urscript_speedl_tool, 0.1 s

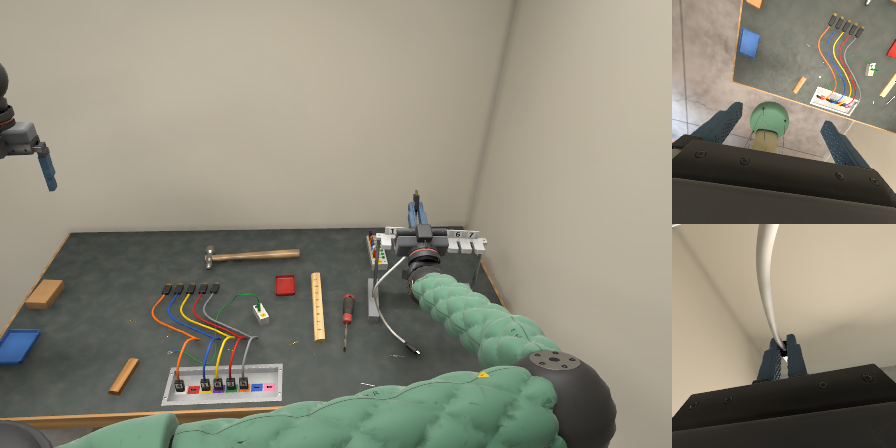R 202 600 971, -4 -35 94, -100 0 -5, 10. L -601 478 825, 0 100 0, 99 0 16, 110. Camera 1003, 1 56 83, 100 -3 0

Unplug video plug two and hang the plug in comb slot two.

speedl(in_tool([0.251, 0.002, -0.063, 0.16, 0.19, -0.04]), a=5) # right
rq_move(255) # right
speedl(in_tool([0.000, 0.000, 0.000, 0.00, 0.00, 0.00]), a=5) # left
rq_move(0) # left
